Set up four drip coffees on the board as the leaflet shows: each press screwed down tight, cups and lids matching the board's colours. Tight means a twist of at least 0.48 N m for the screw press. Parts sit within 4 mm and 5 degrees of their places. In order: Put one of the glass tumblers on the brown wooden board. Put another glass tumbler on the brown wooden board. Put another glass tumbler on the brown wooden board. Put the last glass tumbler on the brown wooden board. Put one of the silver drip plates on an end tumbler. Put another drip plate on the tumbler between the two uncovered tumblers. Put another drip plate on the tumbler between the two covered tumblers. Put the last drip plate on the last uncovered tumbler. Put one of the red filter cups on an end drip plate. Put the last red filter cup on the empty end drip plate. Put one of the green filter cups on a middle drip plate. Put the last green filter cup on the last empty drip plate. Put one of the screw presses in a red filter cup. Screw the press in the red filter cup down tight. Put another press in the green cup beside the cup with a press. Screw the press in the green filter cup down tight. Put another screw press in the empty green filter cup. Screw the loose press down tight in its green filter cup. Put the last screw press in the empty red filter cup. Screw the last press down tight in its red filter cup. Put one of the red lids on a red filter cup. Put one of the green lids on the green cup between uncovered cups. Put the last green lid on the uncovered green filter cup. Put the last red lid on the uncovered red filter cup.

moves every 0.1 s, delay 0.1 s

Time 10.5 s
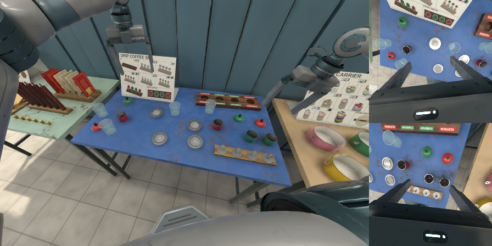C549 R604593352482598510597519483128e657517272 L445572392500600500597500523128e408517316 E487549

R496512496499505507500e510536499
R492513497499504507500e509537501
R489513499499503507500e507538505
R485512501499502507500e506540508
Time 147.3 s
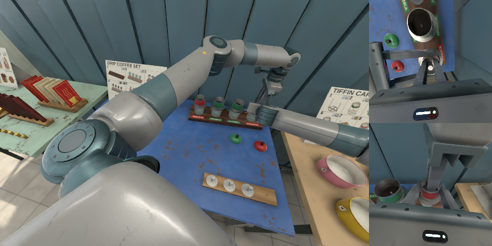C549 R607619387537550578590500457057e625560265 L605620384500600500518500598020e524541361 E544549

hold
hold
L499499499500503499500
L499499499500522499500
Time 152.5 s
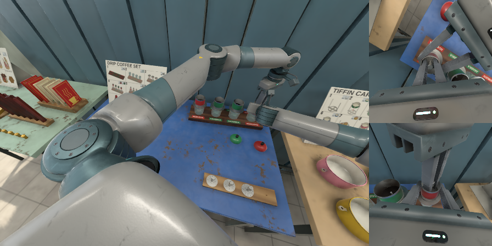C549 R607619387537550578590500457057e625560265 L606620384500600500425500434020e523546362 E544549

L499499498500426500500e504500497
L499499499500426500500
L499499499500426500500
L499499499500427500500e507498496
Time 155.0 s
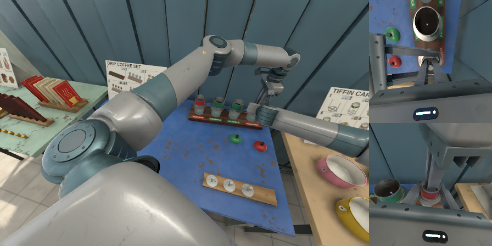C549 R607619387537550578590500457057e625560265 L606620384500600500519500598015e523542361 E544549

L499500498500571500500e504507498
L499500498500574500500
L499500498500574500500
L499500498500574500500e504507498
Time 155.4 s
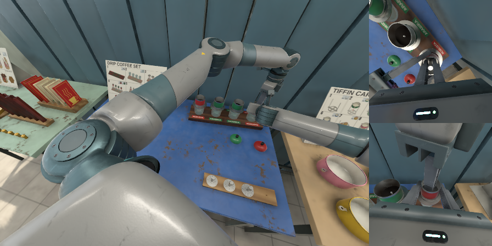C549 R607619387538550578590500457057e625560265 L606620384500600500577500564015e523543362 E544549

L499500498500574500500
L499500498500574500500
L499500498500574500500e504508498
L499500498500574500500
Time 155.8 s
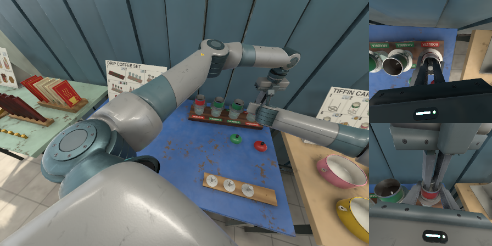C549 R607619387537550578590500457057e625560265 L606620384500600500596500473015e523545362 E544549

L498500498500574500500e504505498
L498500498500574500500
L498500498500574500500
L498500499500574500500e506504497
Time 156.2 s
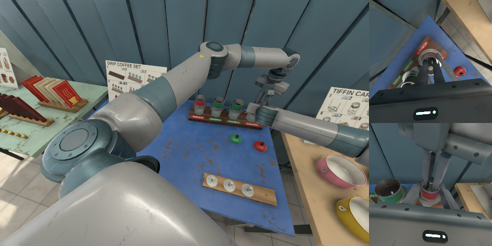C549 R607619387537550578590500457057e625560265 L606620384500600500543500410015e523546362 E544549

L498500499500574500500
L498500499501574500500
L498500499501574500500
L498500500500574500500e503507498
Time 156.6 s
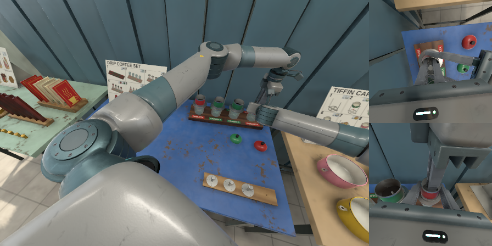C549 R607619387537550578590500457057e625560266 L606620384500600500470500404015e523546362 E544549

L498500500500574500500
L499500500500574500500e504502496
L498501500501574500500
L499500499501574500500
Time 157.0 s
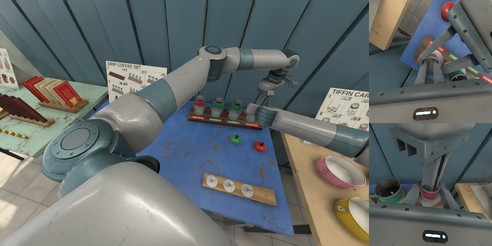C549 R607620387537550578590500457057e625561265 L606621384500600500405500470015e523548362 E544549

L499500500500574500500
L499500500500574500500e503506498
L499500500500574500500
Re499499501 L499501500500574500500e503502498
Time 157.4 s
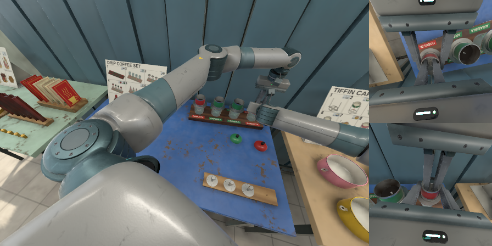C549 R607620387537550578590500457057e625560265 L606620384500600500415500552015e523549362 E544549

L498501499500561500500
L499501499500539500500
hold
hold
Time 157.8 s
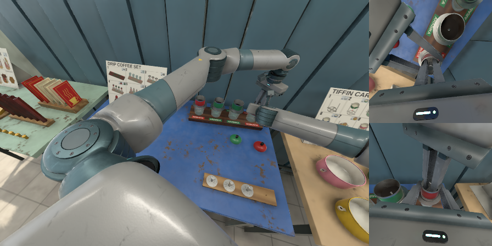C549 R607620387538550578590500457057e625560266 L606621384500600500460500592015e523549362 E544549

hold
hold
L499499499500500500500
hold
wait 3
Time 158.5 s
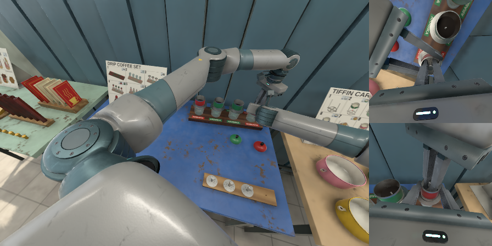C549 R607620387537550578590500457057e625560265 L606621384500600500465500594015e523549362 E544549

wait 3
L499499499500500500510
L499499499500500500505
hold
L499498498500487500497
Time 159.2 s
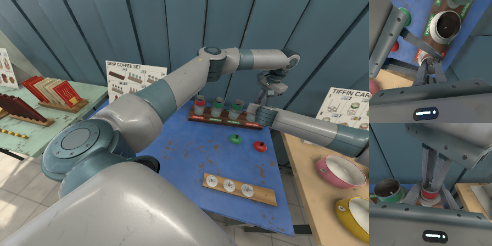C549 R607620387537550578590500457057e625560265 L605621384500600500465500594020e523549362 E544549

L500497498500467500500
L500496498500448500500
L500496498500436500500e506499496
L500497498500431500500e505497496
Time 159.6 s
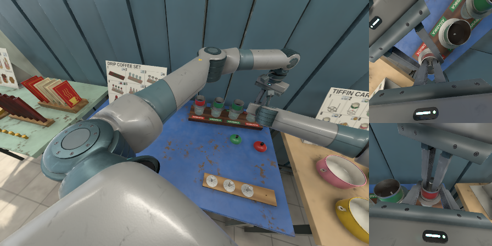C549 R607620387537550578590500457057e625560265 L606620384500600500433500574017e523549362 E544549

L500498499501428500500
L499499499501427500503
L499499498500427500500
L499500498500427500500e503502497
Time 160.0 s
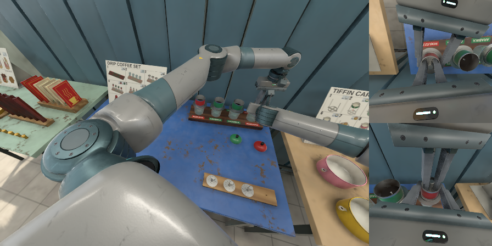C549 R607619387537550578590500457057e625560265 L606620384500600500400500501020e523547362 E544549

L499501499500427500500
L499501499500429500500
L499501499500446500500e506500496
L499500498500469500480
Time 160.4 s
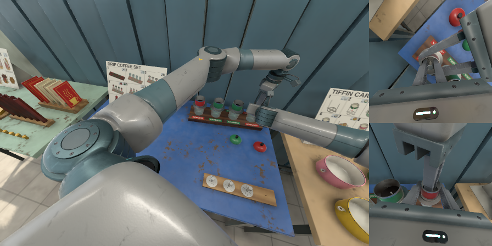C549 R607620387537550578590500457057e625561265 L606621384500600500438500422020e523549362 E544549

hold
L500498498500497500500
hold
L499499498500501500500
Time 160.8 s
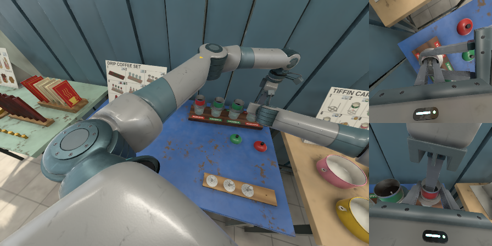C549 R607619387537550578590500457057e625560265 L606620384500600500446500416015e523547362 E544549

L499504498500518500500
L498510498500539500500
L498517498500557500500
L497523497500566500500e503517499
